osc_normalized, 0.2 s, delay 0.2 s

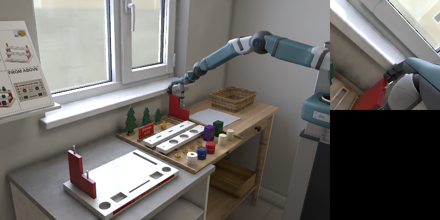R 29 -796 944, -1 -18 -98, -6 -98 18, 82, tips 15 -2 125, 21 96 125, 4 93 126. Base. Camera 1247 178 1439, -71 -61 -35, -66 75 3

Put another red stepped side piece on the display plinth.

[0.000, 0.000, 0.000, 0.000, 0.000, 0.000, -0.76, 0.000, 0.000, 0.000, 0.000, 0.000, 0.000, 0.000, 0.009, -0.001, 0.000, 0.000, 0.000]
